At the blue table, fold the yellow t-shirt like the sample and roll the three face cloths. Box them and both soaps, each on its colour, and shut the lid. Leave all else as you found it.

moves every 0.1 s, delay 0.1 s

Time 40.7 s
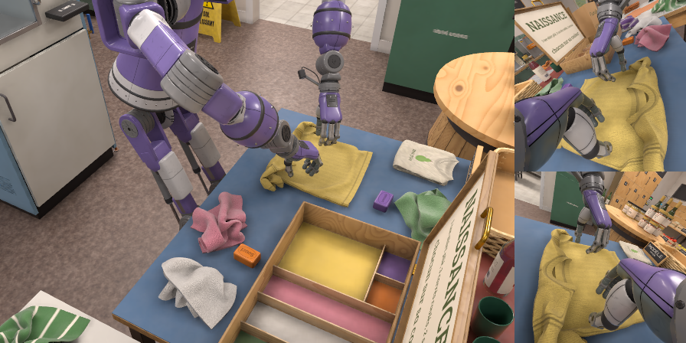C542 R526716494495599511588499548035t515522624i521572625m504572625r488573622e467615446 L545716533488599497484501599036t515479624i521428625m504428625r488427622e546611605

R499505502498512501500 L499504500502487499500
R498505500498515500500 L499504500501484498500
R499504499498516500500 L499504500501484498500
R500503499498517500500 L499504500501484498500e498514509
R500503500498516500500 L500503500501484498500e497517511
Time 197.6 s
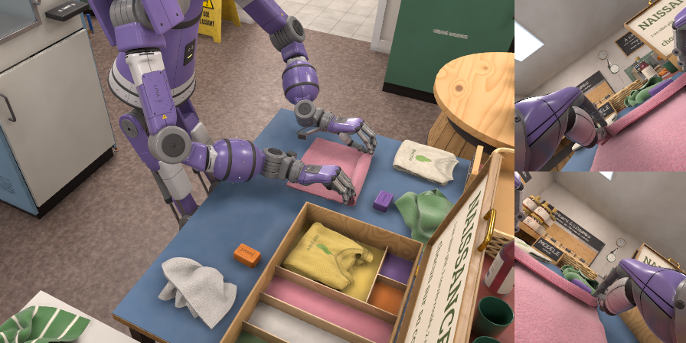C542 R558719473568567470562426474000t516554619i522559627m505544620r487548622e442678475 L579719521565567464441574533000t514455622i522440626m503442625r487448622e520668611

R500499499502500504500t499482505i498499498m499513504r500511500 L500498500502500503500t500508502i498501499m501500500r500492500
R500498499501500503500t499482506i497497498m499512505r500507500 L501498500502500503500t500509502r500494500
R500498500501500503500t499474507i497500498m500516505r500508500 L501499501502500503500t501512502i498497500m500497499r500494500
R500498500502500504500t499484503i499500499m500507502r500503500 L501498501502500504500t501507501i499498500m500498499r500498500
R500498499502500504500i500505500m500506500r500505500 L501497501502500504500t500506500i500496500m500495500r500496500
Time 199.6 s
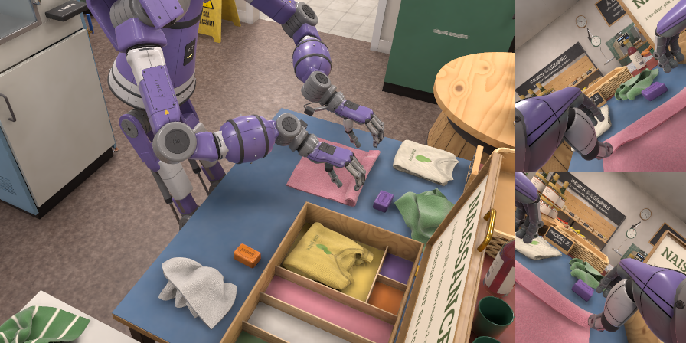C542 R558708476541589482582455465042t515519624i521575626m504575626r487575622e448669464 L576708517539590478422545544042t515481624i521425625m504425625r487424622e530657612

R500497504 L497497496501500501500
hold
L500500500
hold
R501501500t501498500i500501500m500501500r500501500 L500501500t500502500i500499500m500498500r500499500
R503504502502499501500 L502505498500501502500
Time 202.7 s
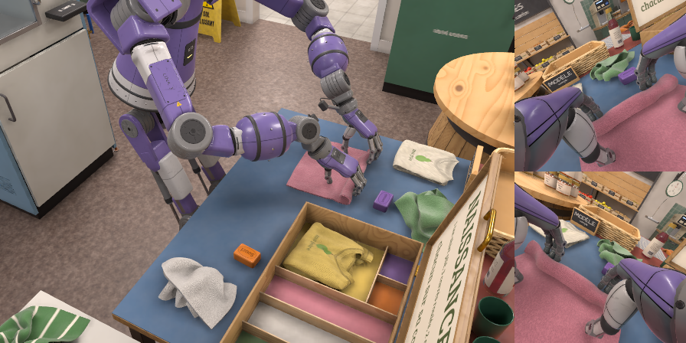C542 R556718485514598511593490464061t515509624i521584626m504584626r488585622e456663462 L571718515500598482415509551060t515491625i521415625m504415625r487415622e536648607

R491499505498500495500 L491500504497500495500
R492498504499500496500e490502497 L492499504497500496500
R492499504499500497500e491501497 L493499504498500497500
R492500504499500497500 L493499504499500498500
R494500504 L493500503499500499500
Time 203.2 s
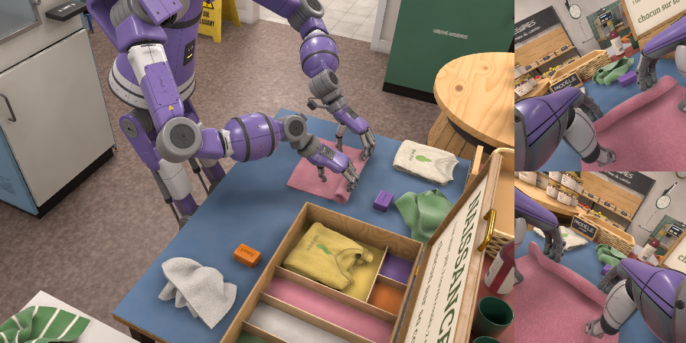C542 R552718487521597508592483465061t515509624i521584626m504584626r488585622e451664461 L567718517506597478416517551060t515491625i521415625m504415625r487415622e534651611

R496500502499500499500 L495500503499500499500
R498500501
hold
R500500500
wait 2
R498500501 L498500501
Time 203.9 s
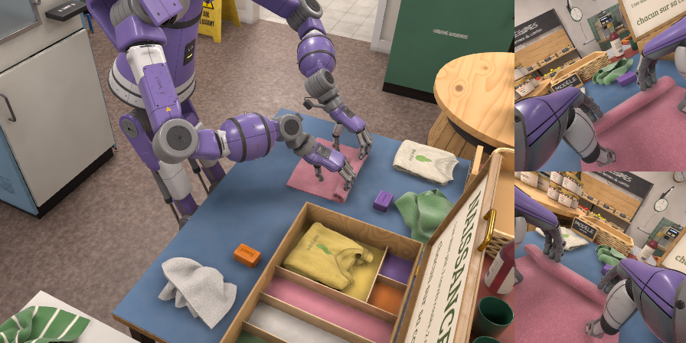C542 R551718488523597507592481465061t515509624i521584626m504584626r488585622e449665461 L565718518507597477416518551060t515491625i521415625m504415625r487415622e533652613

R496500502 L496500502
R494500503 L494500503
R493500504501500501500 L493500503501500501500
R492501504501500502500 L492500504
R491501504501500502500 L491501504501500502500
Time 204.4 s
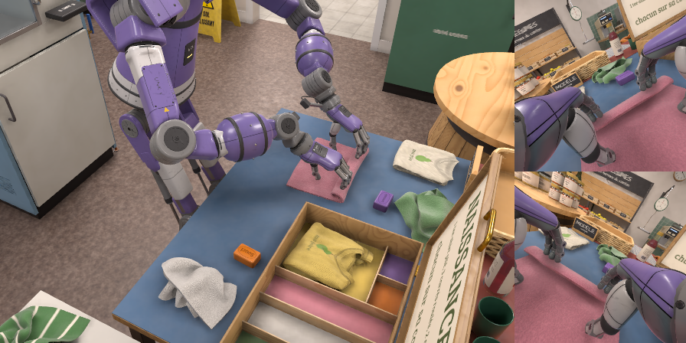C542 R548718489522597508592483465061t515509624i521584626m504584626r488585622e447666461 L562718519507597478416517551060t515491625i521415625m504415625r487415622e532652615

R491501505501500503500 L491501504501500503500
R491500504 L491501504
R495497503500500500500 L494497503500500500500
R498493501499500498500 L498493502499500498500e502496504
R502492499499500496500 L503491499498500496500
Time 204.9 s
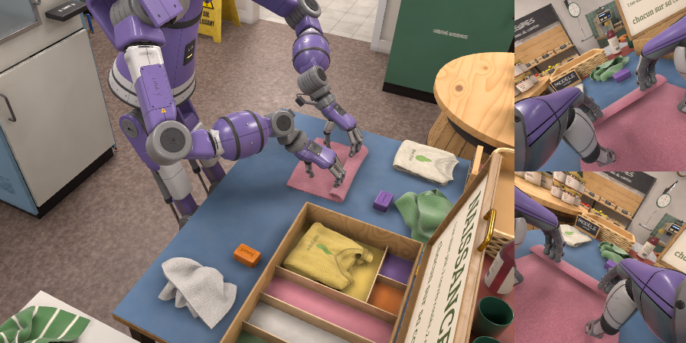C542 R544717491520598509592484464061t515509624i521584626m504584626r488585622e445666460 L559717521505598478415515551060t515491625i521415625m504415625r487415622e532653616

R506494497499500496500 L506494497
R512497494499500498500 L512496493499500498500
R518498491 L518498491
R519499490 L519500490
R517500491e513494500 L517500492
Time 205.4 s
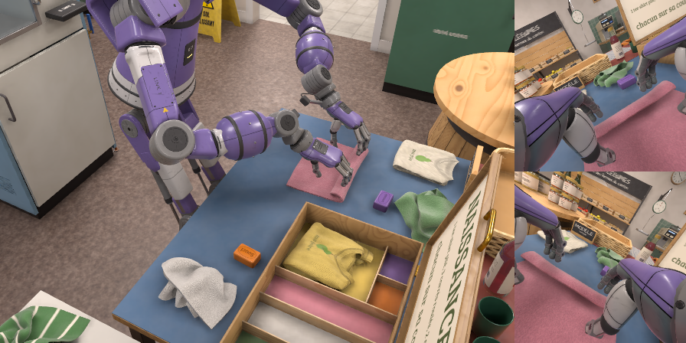C542 R550715488524597507591480465061t515509624i521584626m504584626r488585622e447666460 L564715518509597477416520550060t515491625i521415625m504415625r487415622e533651615

R510500495 L509500495
hold
L500501500
L500500500
R500501500 L501500500
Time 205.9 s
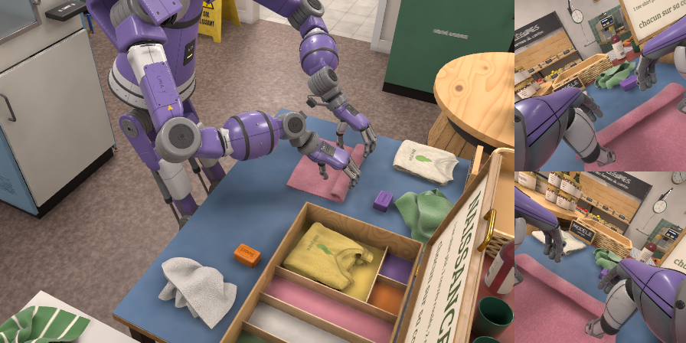C542 R553715487524597507591480465061t515509624i521584626m504584626r488585622e451664460 L568715516509597477416520550060t515491625i521415625m504415625r487415622e534651612

R503504498499500498500 L503503498499500499500
R506507497 L506507497499500498500
R505508497501500500500 L505509497500500500500
R504507498502500504500 L504508498502500504500
R503506499503500508500 L502506499505500508500
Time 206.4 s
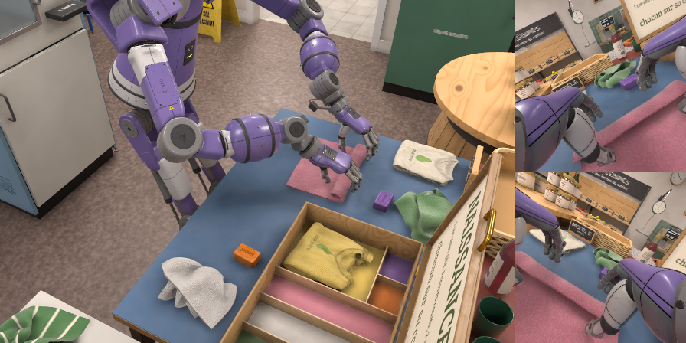C542 R555718486523597508592481465061t515509624i521584626m504584626r488585622e452665462 L570718515507597477416518551060t515491625i521415625m504415625r487415622e534652610

R502505500504500511500 L502505499506500510500
R501505500505500512500 L501505499507500511500
R501504499505500512500 L501504499507500510500e509486486
R502502499505500512500 L501502499507500510500
R501502500504500511500 L501501499506500510500
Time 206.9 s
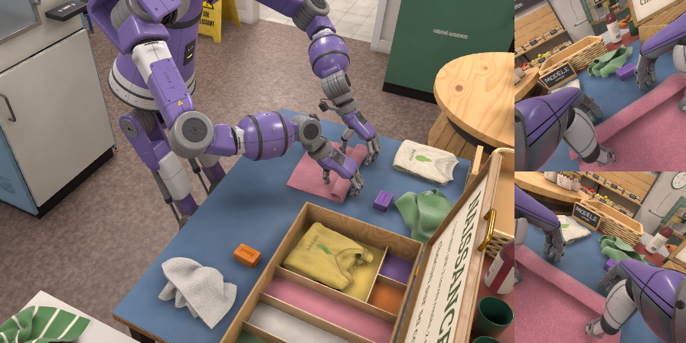C542 R555720486505599515593501464061t515509624i521584626m504584626r488585622e459661462 L570720515491599487414499551060t515491625i521415625m504415625r487415622e537647605

R498500501 L498500501
R494500503 L495499503
R491499504499500497500 L492499505499500498500
R490498505498500494500 L490498505497500495500
R490497505497500492500e483504494 L490497506495500492500
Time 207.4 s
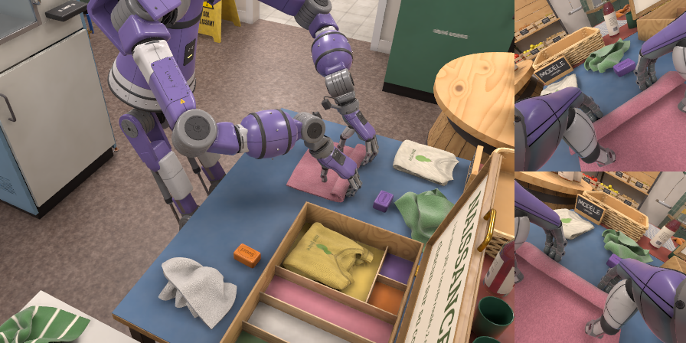C542 R553720487500599517593506464061t515509624i521584626m504584626r488585622e460660462 L568720516486599490414493551060t515491625i521415625m504415625r487415622e538645603

R490496505496500490500 L490496505494500491500
R490496505496500490500 L490496505494500491500
R490498505496500491500 L490498505495500492500
R491498504497500492500 L491498505496500492500
R491498505497500493500 L491498505496500493500
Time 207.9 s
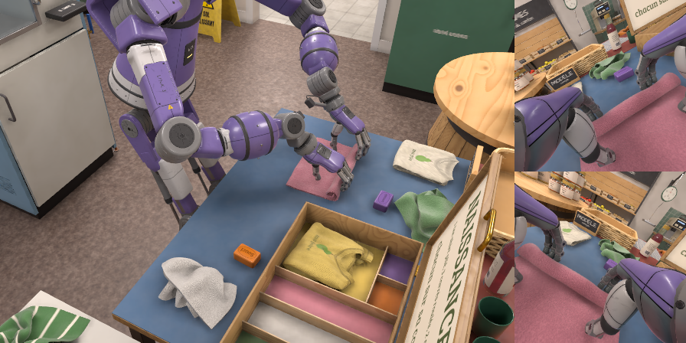C542 R549718489516598510593488464061t515509624i521584626m504584626r488585622e451663460 L563718519501598481415511551060t515491625i521415625m504415625r487415622e535649612

R490498505498500494500 L490498505496500495500
R491498505499500496500 L490499505497500497500e497502508
R491499505499500497500 L491499505498500498500
R491500504499500498500 L492499504499500498500
R490501505 L491500504
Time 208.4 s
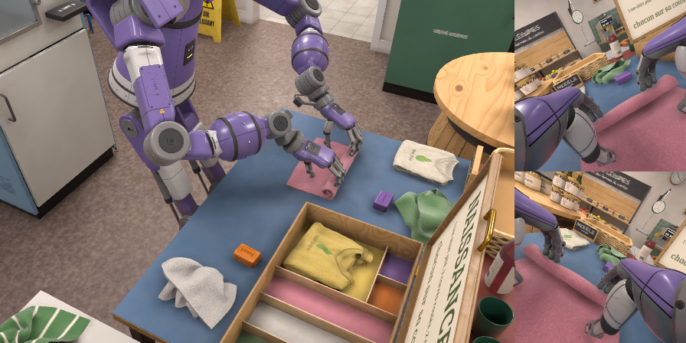C542 R543717492525597507591479465061t515509624i521584626m504584626r488585622e443667460 L558717521509597476416521550060t515491625i521415625m504415625r487415622e532652618

R491500504500500501500 L491501504
R492501505 L491501505501500501500
R491502505501500502500 L491501505501500502500
R490501505501500503500e498497497 L490501505502500503500
R491501505501500503500 L491501505
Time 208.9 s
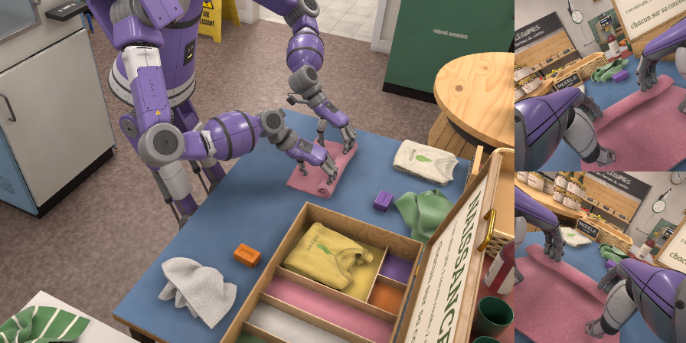C542 R539718494523597508592481465061t515509624i521584626m504584626r488585622e441667460 L554718523508597477416519550060t515491625i521415625m504415625r487415622e531653619

R494498503500500500500 L493498503
R496495502499500498500 L496496502499500499500
R500491499498500496500 L500492500498500496500
R505492498498500495500 L504492498497501495500
R512495494 L512495494
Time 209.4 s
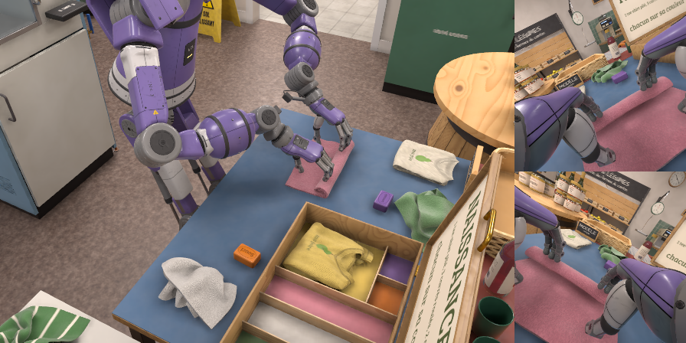C542 R538715494526596506591477465061t515509624i521584626m504584626r488585622e439667459 L552715524511596475417522550060t515491625i521415625m504415625r487415622e530653621

R518498491 L518498491499500499500
R519499490 L519499490
R516500492 L516500492e506496491
R509500496 L510499495
hold
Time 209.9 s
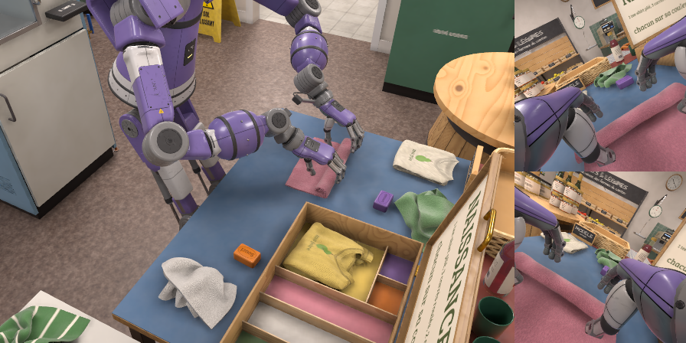C542 R545714491527596506591476465061t515509624i521584626m504584626r488585622e443666459 L560714520512596474417524550060t515491625i521415625m504415625r487415622e532652618

hold
hold
R502505499499500498500 L500505501499500498500
R504509499499500497500 L500509502498500497500
R504510500501500501500 L500510502501500501500
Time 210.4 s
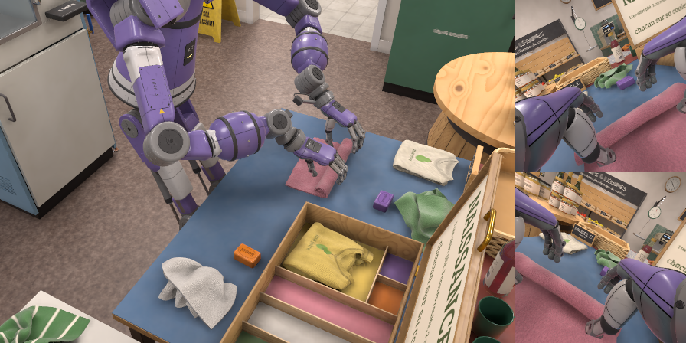C542 R546716490529596505590475465061t515509624i521584626m504584626r488585622e444666460 L560716520513596474417525550060t515491625i521415625m504415625r487415622e532652618

R503507500503500506500e511494498 L500508500504500506500
R502506499504500510500 L501506499506500509500
R502505499505500512500 L501506499506500511500
R502504500505500512500 L502504499507500511500
R502503499505500512500 L502503499507500511500
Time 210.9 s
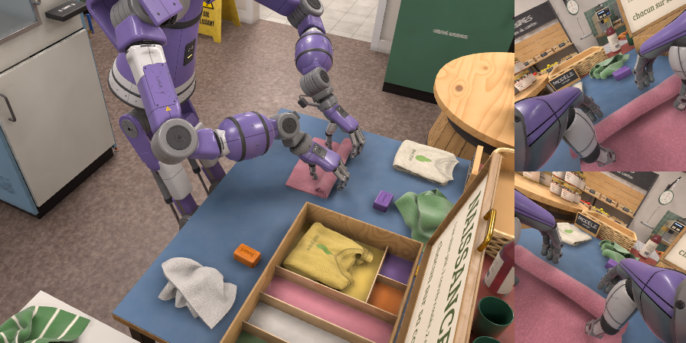C542 R547719490516598511593489464061t515509624i521584626m504584626r488585622e449664460 L560720521501598481415511551060t515491625i521415625m504415625r487415622e534651615

R501503499505500512500 L501503499507500511500
R501502500505500512500 L501502499507500511500
R498501501503500508500 L499500501505500508500
R496499502 L496499502e503494498
R492499504499500499500 L492499505499500498500e500499506
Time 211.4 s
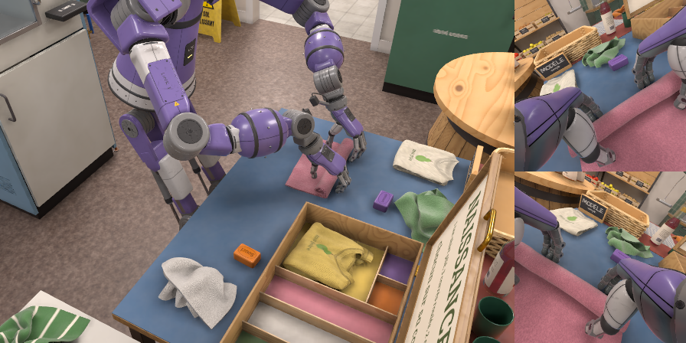C542 R546720491498598517593508464061t515509624i521584626m504585626r488585622e455661460 L559720521484598491415491551060t515491625i521415625m504415625r487415622e537645610

R490498505498500495500 L490498505497500494500
R489497505496500491500 L489497505495500492500
R490495505495500488500 L490496505494500490500
R490496505495500488500 L490496505493500490500
R490496505496500489500 L490496506493500490500
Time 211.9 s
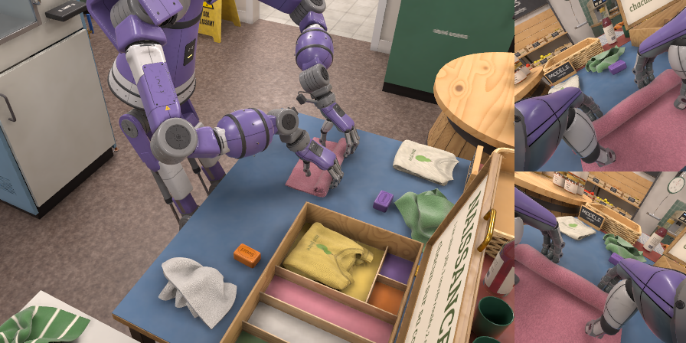C542 R541719493513598511593492464061t515509624i521584626m504584626r488585622e447664459 L555719523498599483415507552060t515491625i521415625m504415625r487415622e534649617

R490497505496500490500e483505499 L490497505494500490500
R490498506497500491500 L490497505495500491500
R490498506498500493500 L490498505496500494500
R490499505498500496500 L491499506497500496500
R491499504498500497500 L491500505498500498500
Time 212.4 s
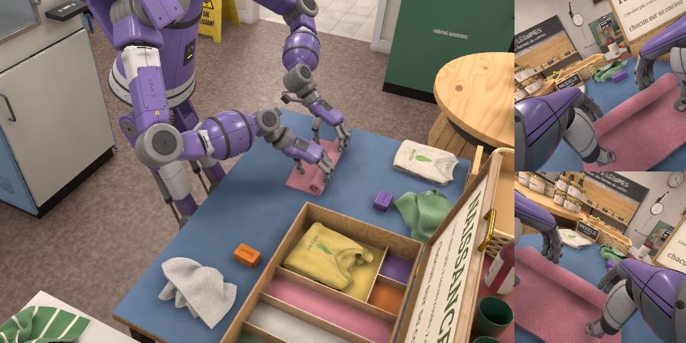C542 R537717495527596506591477465061t515509624i521584626m504584626r488585622e439667459 L550717526511596475417523550060t515491625i521415625m504415625r487415622e530653623

R491500505 L490500504499500498500
R491500504 L490500504500500499500
R491501505 L491500505e499498503
R491501505501500501500 L491501505500500501500
R491501505 L491501505501500502500
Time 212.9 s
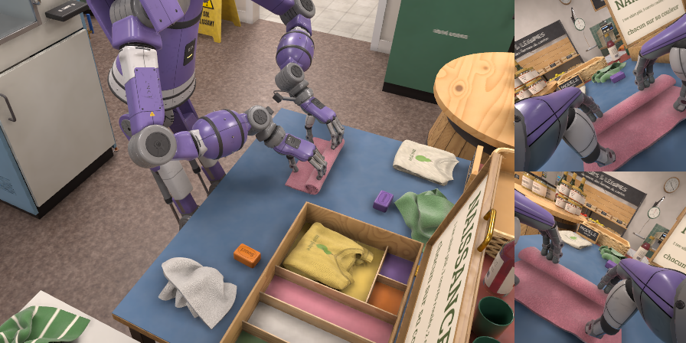C542 R533717498528596505590475465061t515509624i521584626m504584626r488585622e436668459 L546717528513596474417525550060t515491625i521415625m504415625r487415622e528654624

R490501505501500502500 L490501505
R489501505501500503500 L490501505502500502500
R491501504 L491501504501500502500
R494499503 L494499503
R498493501498500497500m500500499 L498494501498500497500
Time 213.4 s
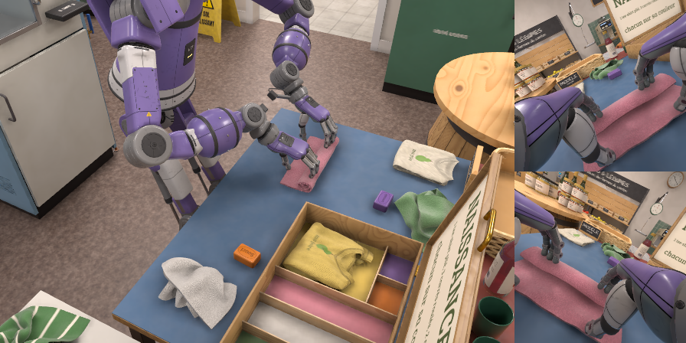C542 R528717500525596507591479465061t515509624i521584626m504585626r488585622e433668459 L541717530510596476416521550060t515491625i521415625m504415625r487415622e527654626

R502489499497500494500 L502489499496500494500
R509492495498500495500 L509491496
R515497492 L516496492499500498500
R519499491e513497497 L519500490e507496491
R517500492 L516500492
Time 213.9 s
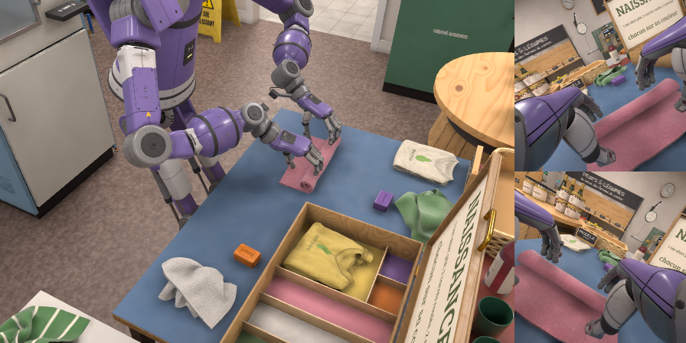C542 R532714498531595504590472465061t515509624i521584626m504585625r488585622e433668459 L545714528515595472418528550060t515491625i521415625m504415625r487415622e527654627

R510500495 L509500495
hold
hold
hold
hold
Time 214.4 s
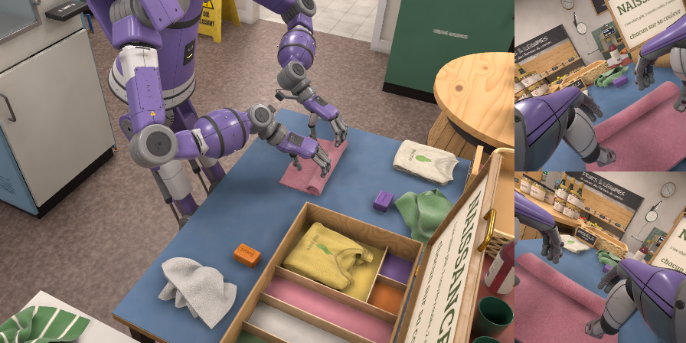C542 R535714496531595504590472465061t515509624i521584626m504585625r488585622e437667459 L548714526515595472418528550060t515491625i521415625m504415625r487415622e529653624

hold
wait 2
R502495499496499497500 L504495501500501496500
R504491498492499494500 L508490501500501491500
R505489497491499493500 L510488501500501488500
R505489497491499493500 L510489501500501488500
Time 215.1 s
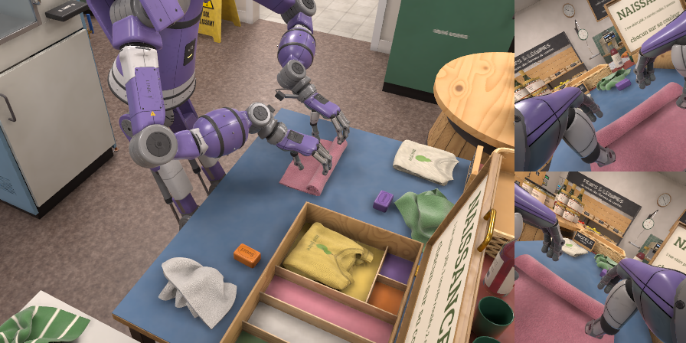C542 R537712495536593498588465468061t515509624i521584626m504585625r488585622e436668459 L551712527523593472421534550060t515491625i521415625m504415625r487415622e529653625

R505488496490499494500 L510489501500501488500
R505489497490499494500 L510489500500501489500
R504493498494499496500 L506494500500501493500
L503498500
hold
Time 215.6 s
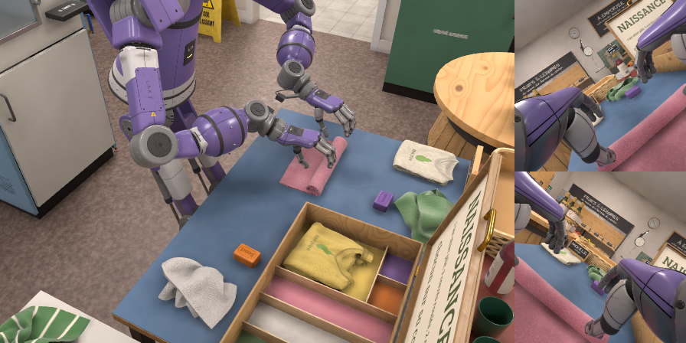C542 R539707493545588487585453476061t515509624i521584626m504585625r488585622e436668460 L556707527538588472429547552060t515491625i521415625m504415625r487415622e528653626

hold
Lt504498500i500496500m500499500
Lt530481499i501484498m500488502r500496500
Lt551457486i503464489m500464498r499485499
Lt547437468i504454478m500446486r498465493
Lt516431456i504462476m501454481r496449479
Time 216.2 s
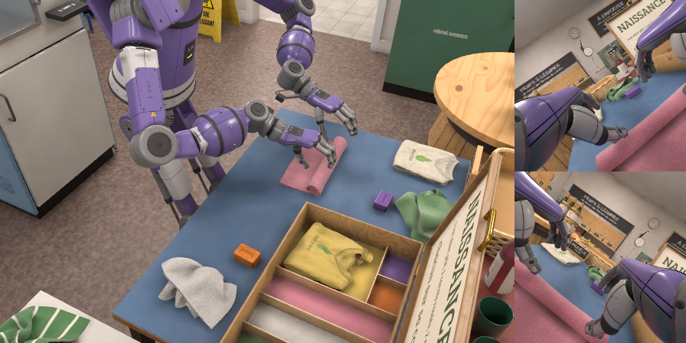C542 R539707493545588487585453475061t515509624i521584626m504585625r488585622e436668460 L556707527538588472429547552059t559462618i523387619m504388626r487404621e528653626

Lt487446463m501475484r496460478
Lt484471480i501492492m501490491
Lt491490492m500493492r499494493
Lt495497499m500495495
Rt505503501i500504500m500501501 Li500499499m500497497r500499499
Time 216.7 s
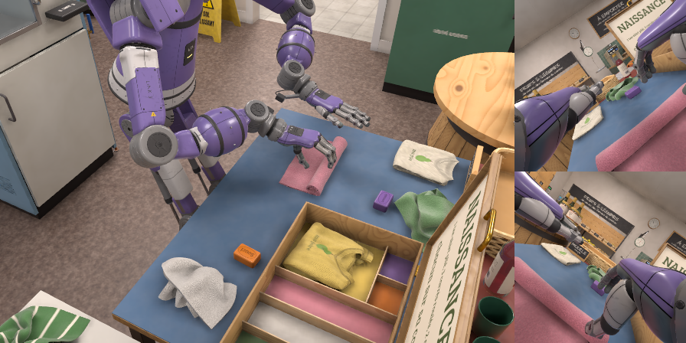C542 R539707493545588487585453475061t515509624i521584626m504585625r488585622e436668460 L556707527538588472429547552029t558397574i526357598m505348603r482356598e528653626

Rt530519499i501519497m500509501r499505500 Lt498499500
Rt551542486i503537488m500528501r498517500
Rt547563468i505544479m500550490r496542489
Rt517569456i504532481m501550481r496547481
Rt488555463m501535479r497536479
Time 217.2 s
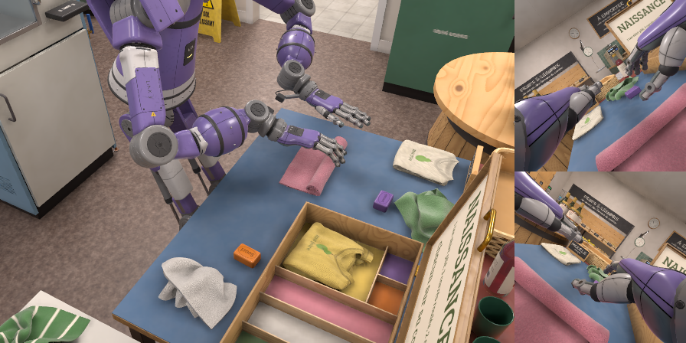C542 R539707493545588487585453475046t575574595i526633607m504636617r484627613e436668460 L556707527538588472429547552029t556396574i526356597m505347602r482355597e528653626

Rt485528480i501509491
Ri501507493m500507493r499506493
Rt494503499r500502497
R502505499 L502505499
R505514497r500501499 L506514497e501503494
